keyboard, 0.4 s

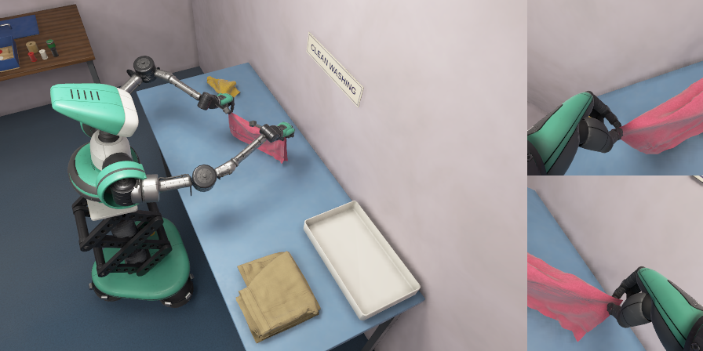R 122 1333 1320, 15 97 21, 55 -26 79, 0, tips 16 42 123, 16 56 124, 7 45 63, -10 43 56, -22 42 51. L -135 1332 1500, 15 96 22, -54 26 -80, 0, tips 15 -41 123, 17 -54 125, 7 -45 63, -10 -43 56, -22 -42 51. Base. Camera 2320, 2 77 63, 100 -2 0

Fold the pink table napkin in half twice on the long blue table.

R> a18 f25 s24 k1 j1 L> a16 f26 s25 k2 j1
